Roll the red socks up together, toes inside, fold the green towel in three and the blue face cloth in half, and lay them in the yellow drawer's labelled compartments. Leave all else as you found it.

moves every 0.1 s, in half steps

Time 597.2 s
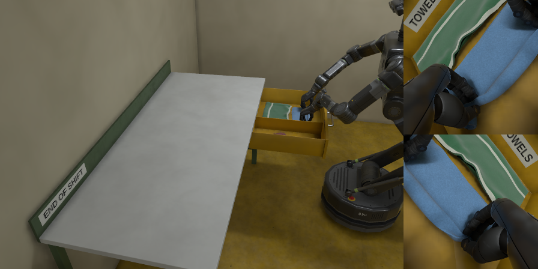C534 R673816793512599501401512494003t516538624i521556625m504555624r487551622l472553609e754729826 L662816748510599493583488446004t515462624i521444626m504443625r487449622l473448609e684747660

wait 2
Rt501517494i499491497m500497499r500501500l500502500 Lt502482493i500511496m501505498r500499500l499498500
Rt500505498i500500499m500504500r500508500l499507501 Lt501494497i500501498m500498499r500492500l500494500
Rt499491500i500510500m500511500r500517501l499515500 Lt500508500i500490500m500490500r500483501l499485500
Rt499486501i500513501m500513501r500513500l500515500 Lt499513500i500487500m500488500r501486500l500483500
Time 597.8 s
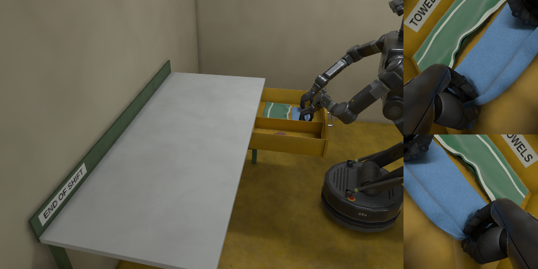C534 R673816793512599501401512494011t515535623i521561625m504562624r487562622l471562610e754729826 L662816748510599493583488446012t516465624i521439625m504437625r487438623l472439610e684747660

Rt499484501i500512501m500511501r500509499l501509499 Lt499514501i500487500m500489500r501491499l500488500
Rt500491501i500506501r500505499l501507500 Li500493500m500495500r500495499l501493500
Rt500497500m500502500 Lt500503500i500498500m500499500
Rt500501500l500503500 Lr500497500
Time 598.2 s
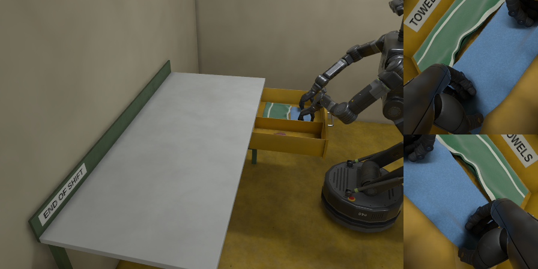C534 R673816793512599501401512494031t515524624i521570626m504570625r487570622l472572610e754729826 L661816748510599493583488446031t515476624i521430625m504430625r487431622l473429610e684747660

Rt500501500i500499500 Lt500499500i500501500
L502498500
R502498498
Re497494504
hold
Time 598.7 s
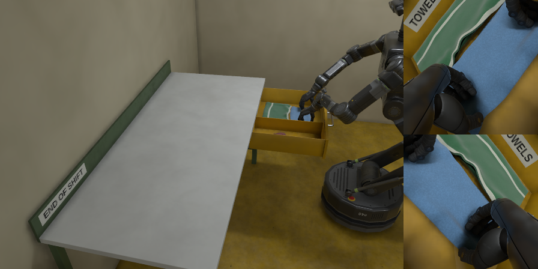C534 R674816793512599501401512495030t515524625i521569626m504569625r487570622l472572609e754729827 L662816748510599493583488446030t515476624i521431625m504430625r488430621l473429610e684747660

hold
hold
R502498498
R502492498 L502494498
R505484497 L505486497500500498500
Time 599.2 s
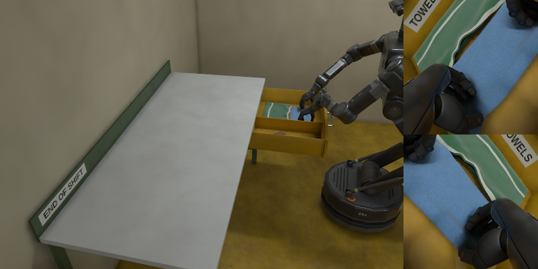C534 R674815793512599501401512495030t515524625i521569626m504569625r487570622l472572609e754728827 L662815748510599493583488446030t515476624i521431625m504430625r488430621l473429610e684747660

R507468497t500496500i500504500m500504500r500504500l500504500 L507470497t500504500i500496500m500496500r500496500l500495500
R509452495 L509450495e485486490
R507432497t500496500i500505500m500504500r500504500l500504500 L509430497t500505500i500495500m500495500r500495500l500495500e480480489
R505414497500500502500t500497500i500504500m500503500r500503500l500503500 L505414497502500502500l500497500e476476488
